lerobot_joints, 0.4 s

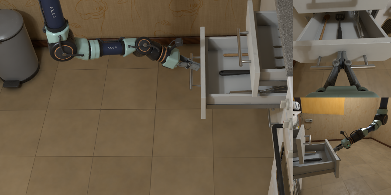R joints -20 -10 84 -50 -22 58, 445 87 61, 87 0 -49, 0 -100 0, 0. Torso joints 185. Base. Camera 472 -1231 1472, -12 63 -77, 99 7 -9
{"j1.pos": -19.7, "j2.pos": -10.0, "j3.pos": 84.3, "j4.pos": -50.0, "j5.pos": -22.4, "j6.pos": 57.7, "grip.pos": 0, "t1.pos": 185.4, "forward.pos": 0.0, "left.pos": 0.0, "turn_left.pos": 0.0}

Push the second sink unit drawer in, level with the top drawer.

{"j1.pos": -14.2, "j2.pos": 6.1, "j3.pos": 67.2, "j4.pos": -44.1, "j5.pos": -18.0, "j6.pos": 49.9, "grip.pos": 0, "t1.pos": 185.4, "forward.pos": -0.2, "left.pos": -0.1, "turn_left.pos": 0.0}
